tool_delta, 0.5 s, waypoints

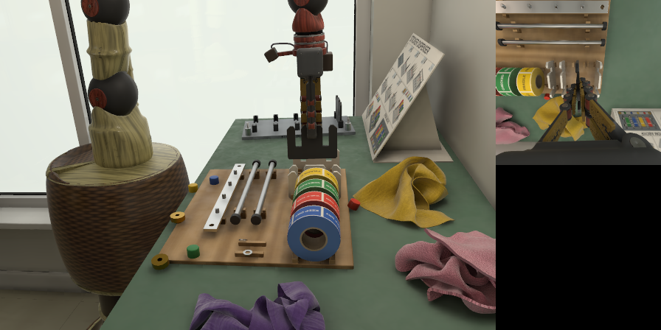R 119 313 995, 1 100 -1, 11 1 99, 5. Camera 450, -3 36 93, 100 7 0

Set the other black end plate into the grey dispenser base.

R560653486500501435495
